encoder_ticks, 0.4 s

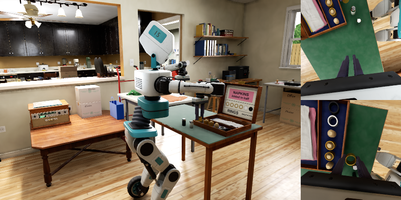R joints 87 37 -93 116 86 -87 -22, 385 -122 94, 0 0 -100, -98 -20 0, 41. L joints 100 46 -81 113 -77 102 -21, 398 183 238, 0 0 -100, -100 0 0, 16. Torso joints 282. Base. Camera -496 -1417 578, 34 92 -21, 94 -35 -2
3036,2467,991,3363,3024,1057,1792,41,3186,2568,1127,3336,1171,3209,1812,16,282,0,0,2048

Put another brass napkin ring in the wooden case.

3038,2317,998,3163,3035,1057,1742,37,3182,2570,1125,3338,1167,3205,1812,16,285,0,0,2048
